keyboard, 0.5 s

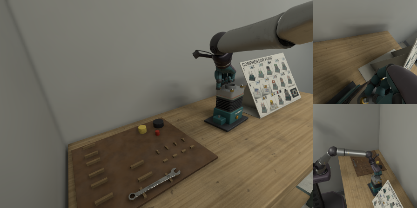R 278 245 682, -1 100 0, 56 1 83, 8, tips 18 31 106, 18 64 108, 6 43 74, -10 41 66, -21 39 60. Base. Camera 417, -3 40 92, 100 9 0

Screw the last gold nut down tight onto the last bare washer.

> f1 w1 q17 x1
